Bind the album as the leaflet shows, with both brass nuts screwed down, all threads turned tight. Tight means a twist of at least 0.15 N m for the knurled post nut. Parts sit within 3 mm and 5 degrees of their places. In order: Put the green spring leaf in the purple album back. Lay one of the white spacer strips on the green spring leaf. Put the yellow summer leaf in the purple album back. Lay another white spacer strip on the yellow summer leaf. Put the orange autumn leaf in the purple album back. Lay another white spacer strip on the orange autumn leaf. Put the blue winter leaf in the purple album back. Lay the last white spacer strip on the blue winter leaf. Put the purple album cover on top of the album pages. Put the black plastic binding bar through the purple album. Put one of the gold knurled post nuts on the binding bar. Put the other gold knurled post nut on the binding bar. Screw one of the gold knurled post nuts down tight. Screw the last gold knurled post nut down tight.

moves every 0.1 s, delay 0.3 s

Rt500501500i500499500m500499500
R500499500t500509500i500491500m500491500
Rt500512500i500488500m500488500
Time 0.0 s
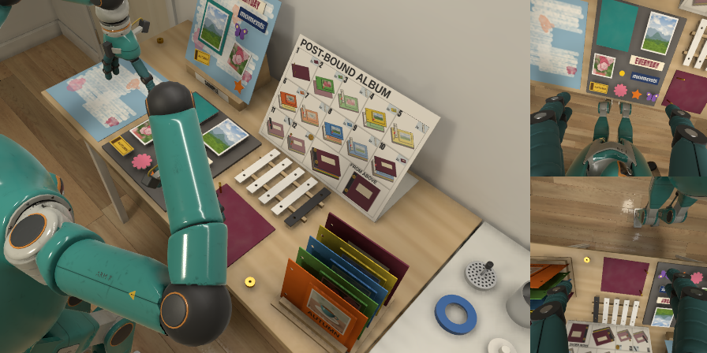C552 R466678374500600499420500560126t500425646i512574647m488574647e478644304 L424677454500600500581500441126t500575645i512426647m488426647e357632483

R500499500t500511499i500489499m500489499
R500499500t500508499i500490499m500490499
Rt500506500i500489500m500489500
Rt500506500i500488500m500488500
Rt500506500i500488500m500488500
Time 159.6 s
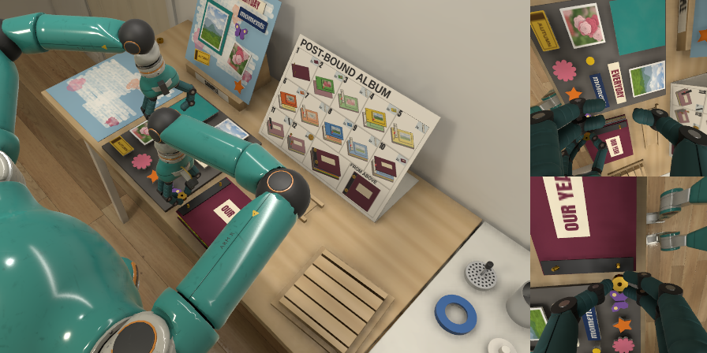C552 R452724408500600500426500433013t500484645i512514646m488513646e509658360 L446698451519598505585481548032t500526630i512476630m488476630e360646451

R506500493
R506501494
R505502495
R503502497
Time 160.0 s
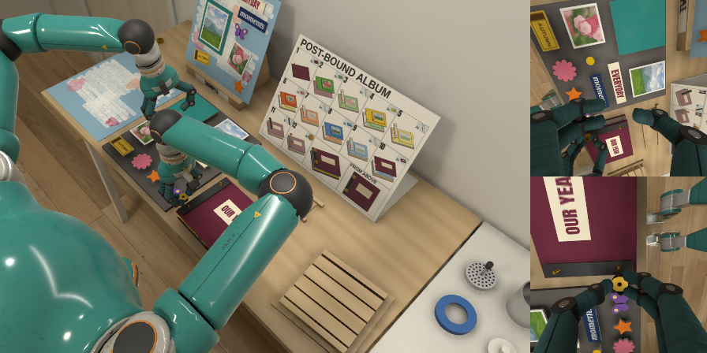C552 R454724407500600500426500433013t500484645i512514646m488513646e511658358 L446698451519598505585481548032t500526630i512476630m488476630e360646451

hold
hold
R500501500
R500502500
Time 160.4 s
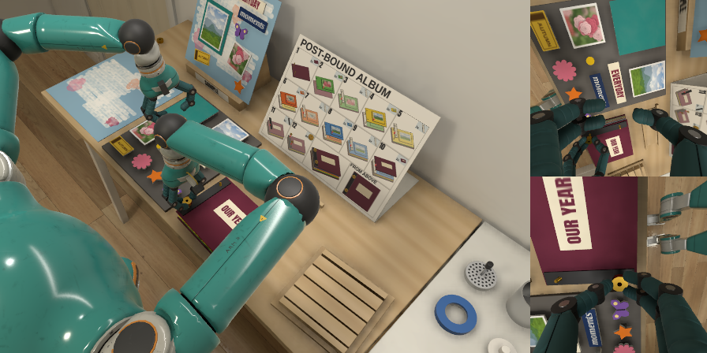C552 R456725405500600500426500433013t500484645i512514646m488513646e512659357 L446698451519598505585481548032t500526630i512476630m488476630e360646451

R500503500
R500503500
R500503500
R500503500
R500503500
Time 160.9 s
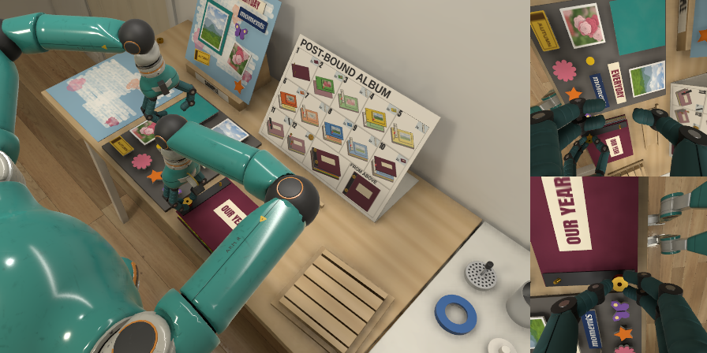C552 R456726405500600500426500433013t500484645i512514646m488513646e512659357 L446698451519598505585481548032t500526630i512476630m488476630e360646451

R500502500
R500502500
hold
hold
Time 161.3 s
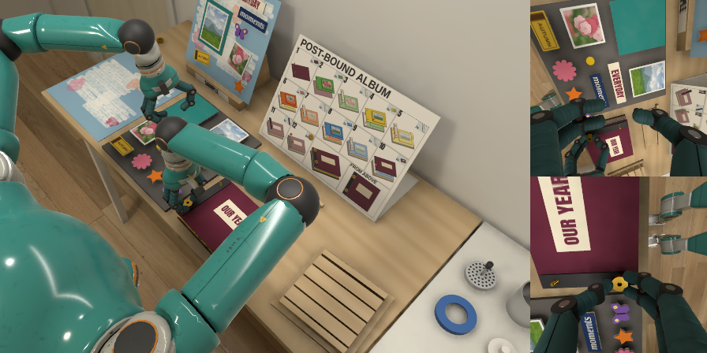C552 R456727405500600500426500433013t500484645i512514646m488513646e512660357 L446698451519598505585481548032t500526630i512476630m488476630e360646451

Rt500505498i500496499m500496499
Rt500502500i500499500m500499500
Rt500499500i500501500m500501500
Rt500498500i500502500m500502500
Rt500497500i500503500m500503500
Rt500496500i500504500m500504500
Rt500493500i500508500m500510500
hold
Rm500506500
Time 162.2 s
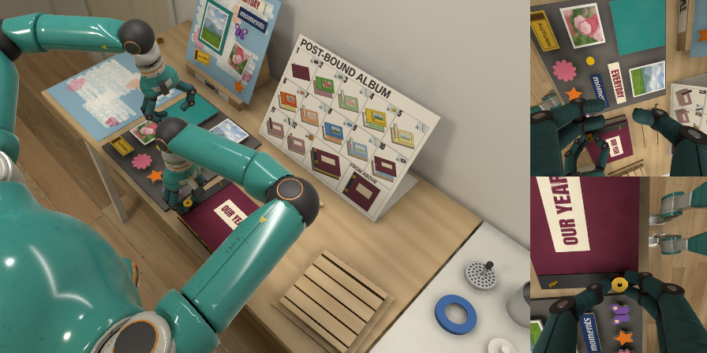C552 R456727405500600500426500433017t500482645i512516646m488515647e512660357 L446698451519598505585481548032t500526630i512476630m488476630e360646451

hold
R500499500
R500496500
R500492500
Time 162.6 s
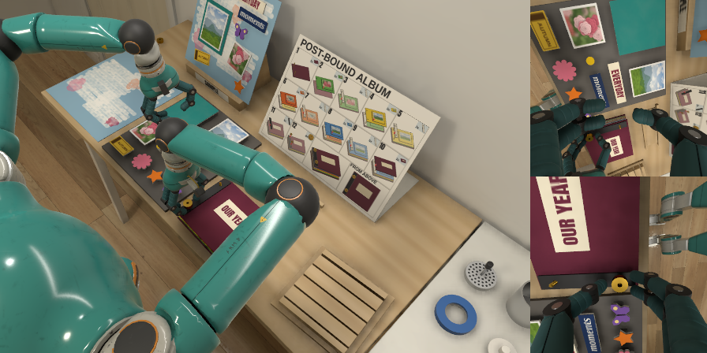C552 R456727405500600500426500433032t500475645i512524646m488524647e512660357 L446698451519598505585481548032t500526630i512476630m488476630e361646451

R500486500
R501480499t500496500i500504500m500504500e501486497
R506478496t500487500i500513500m500512500e505485493
R513478492t500480500i500521500m500520500e509486489
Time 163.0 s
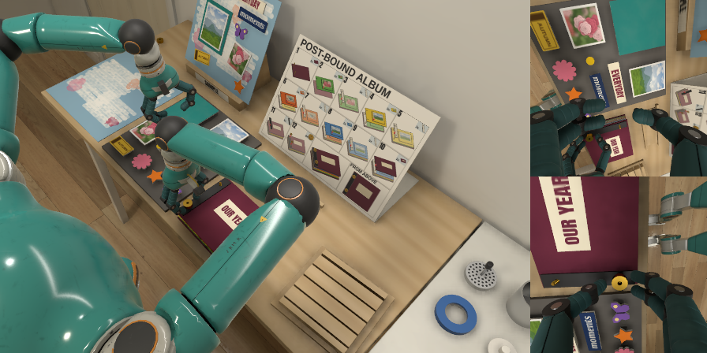C552 R456726405500600500426500433033t500475645i512524646m488525647e512659357 L446698451519598505585481548032t500526630i512476630m488476630e360646451

R524484486500501499500t500483500i500517500
R534490481
R543496476500500500500
R546500474
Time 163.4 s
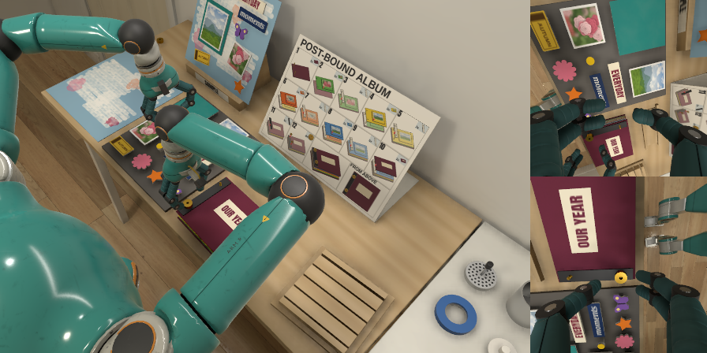C552 R460715402500600500425500433062t500460646i512539647m488539647e517652352 L446698451519598505585481548032t500526630i512476630m488476630e360646451

R543502476500500500500e527501459
R536504480e520498464
R525505486e513501475
R515506491
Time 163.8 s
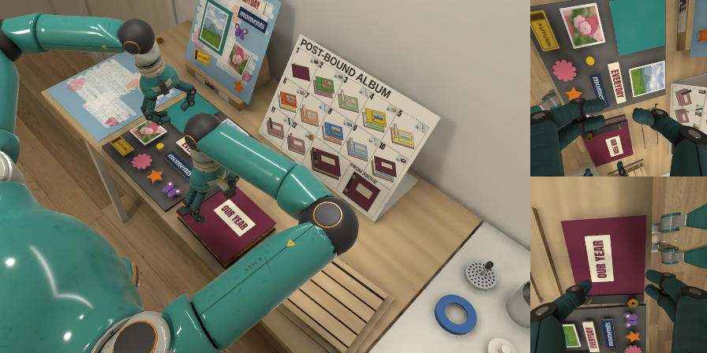C552 R479714392500600501425501434074t500454646i512545647m488545647e530653334 L446698451519598505585481548032t500526630i512476630m488476630e360646451

R508505495
R504502498
R501502500
R500501500
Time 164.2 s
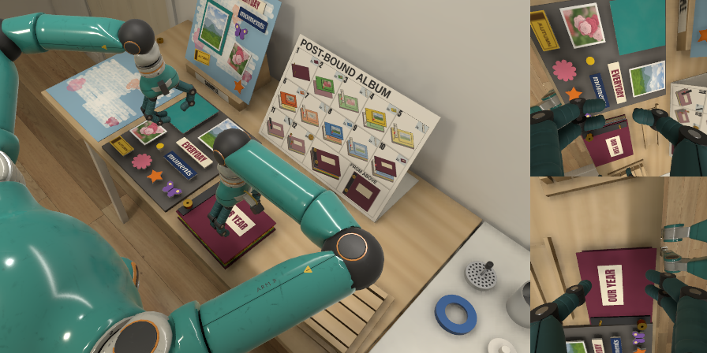C552 R488716386500600500425501434074t500454646i512545646m488545647e534654327 L446698451519598505585481548032t500526630i512476630m488476630e360646451

hold
hold
B501501500
B502504500
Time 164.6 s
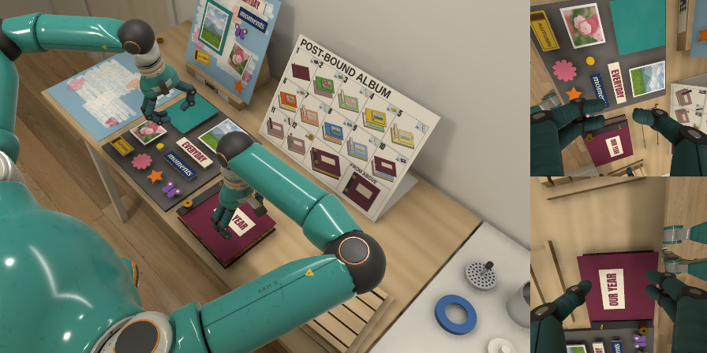C552 R489717385501600500425501434074t500454646i512545646m488545647e534654326 L446698451519598505585481548032t500526630i512476630m488476630e360646451

B504508500
B506513500
B508517500
B511521500
B513524500
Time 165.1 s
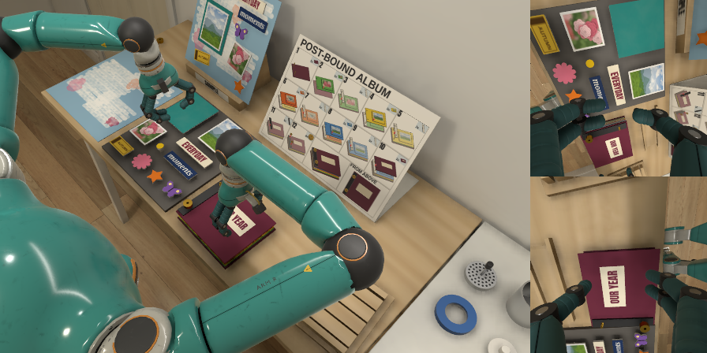C552 R488717389501600500425501434074t500454646i512545646m488545647e533654330 L444698454519598505585481548032t500526630i512476630m488476630e359646454

B514527500
B515529500
B516532500
B517534500
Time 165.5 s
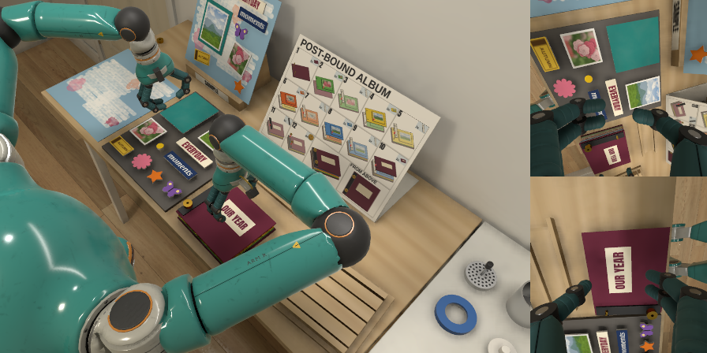C552 R484717400501600500425501434074t500454646i512545646m488545647e529654341 L440698465519598505585481548032t500526630i512476630m488476630e355646465

B518536500
B519537500
B519537500
B519537500
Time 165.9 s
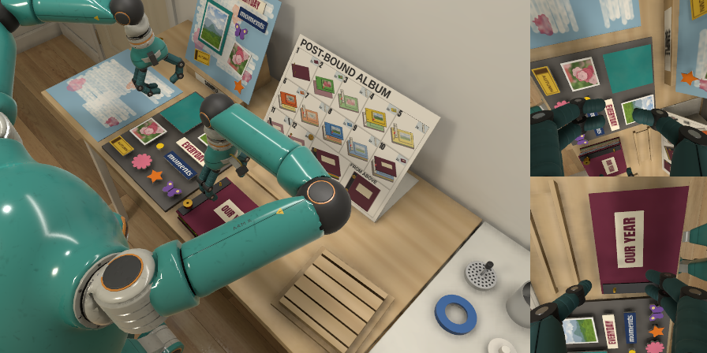C552 R478717415501600500425501434074t500454646i512545646m488545647e523654356 L434698481519598505585481548032t500526630i512476630m488476630e349646481

B519537500
B519536500
B518534500
B516532500
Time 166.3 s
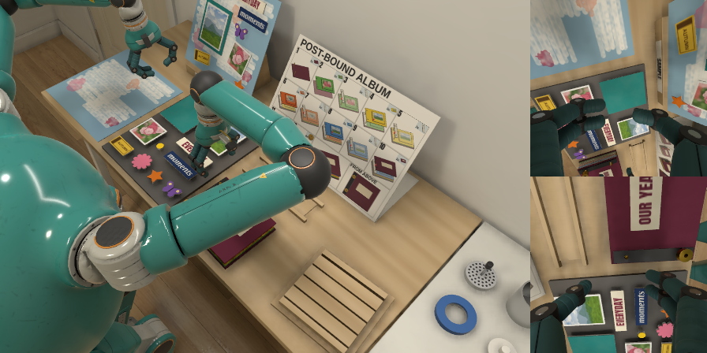C552 R471717433501600500425501434074t500454646i512545646m488545647e516654374 L428698498519598505585481548032t500526630i512476630m488476630e342646498

B515530500
B514527501
B512524501
B511521500
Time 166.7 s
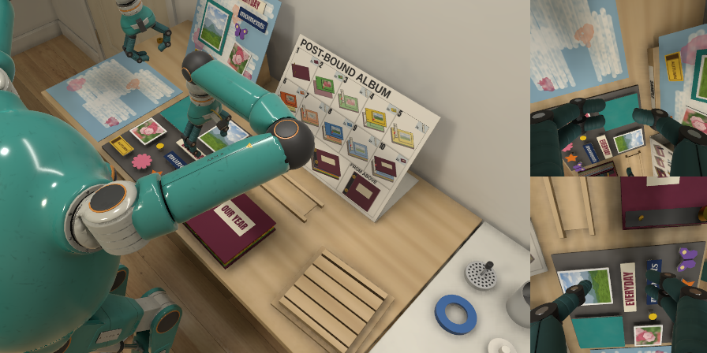C552 R465717448501600500425501434074t500454646i512545646m488545647e510654389 L422698514519598505585481548032t500526630i512476630m488476630e337646513

B509517499
B507513500
B504509500
B502505500
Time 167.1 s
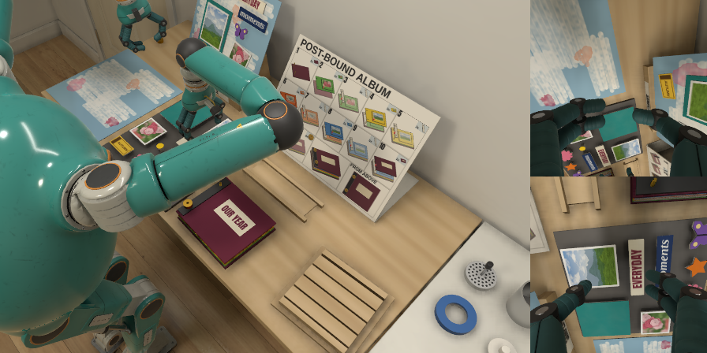C552 R461717458501600500425501434074t500454646i512545646m488545647e507654399 L418698524519598505585481548032t500526630i512476630m488476630e333646523

hold
hold
hold
hold
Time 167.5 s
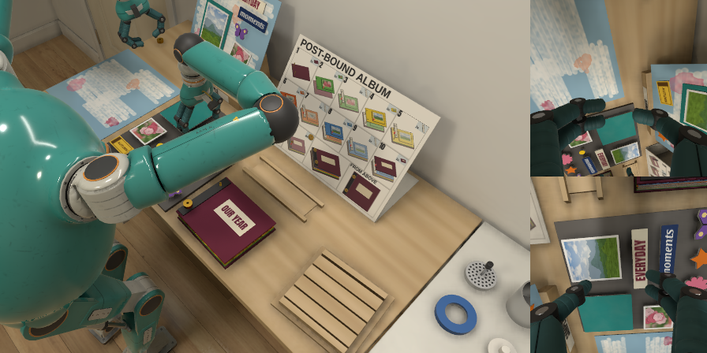C552 R460717461501600500425501434074t500454646i512545646m488545647e505654402 L417698526519598505585481548032t500526630i512476630m488476630e332646526

hold
L499503506499496500500
L499506514498492501500
L497511526497485501500
L496516536496478502500
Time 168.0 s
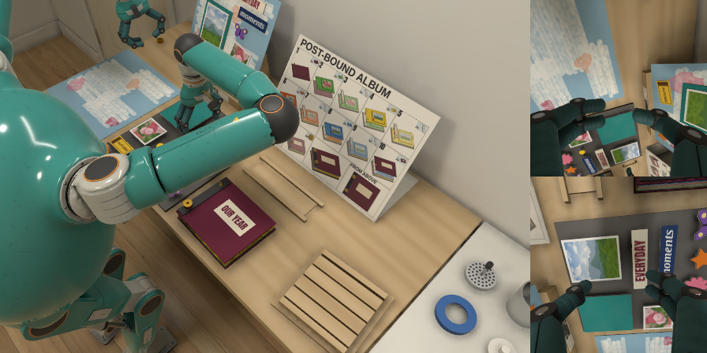C552 R460717460501600500425501434074t500454646i512545646m488545647e506654401 L417698526519598505585481549032t500526630i512476630m488476630e332646526

L495521546495472502500
L495523552494469503500
L494524555495467503500
L494524554496467503500
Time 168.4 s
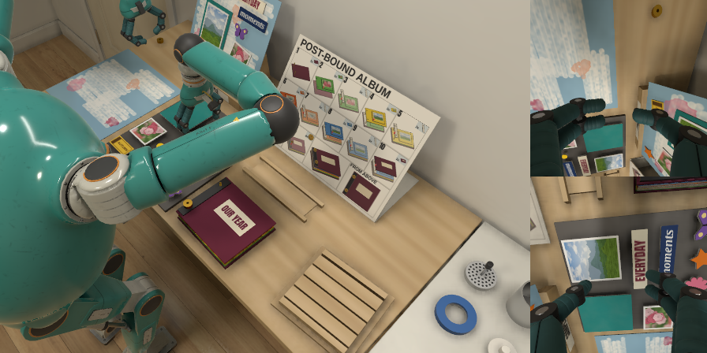C552 R460717460501600500425501434074t500454646i512545646m488545647e506654402 L416704539515599504569486571032t500526630i512476630m488476630e333650527

L495524554496467503500
L495524552497467503500
L495524544498467504500
L497524534498467504500
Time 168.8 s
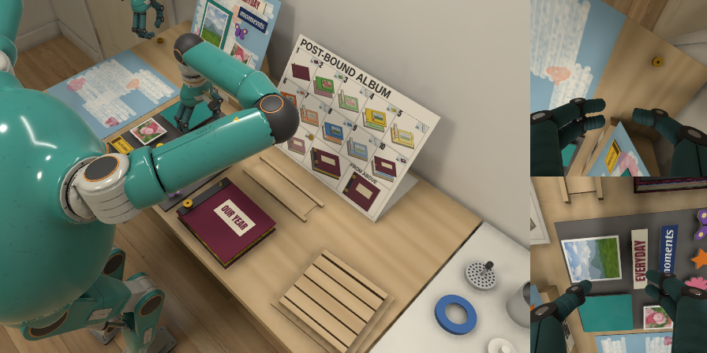C552 R460717460501600500425501434074t500454646i512545646m488545647e505654402 L413714563509600502527496596032t500526630i512476630m488476630e342656529

L499522522499470504500
L499519512500475503500
L500513505500482502500
L501508501500489502500
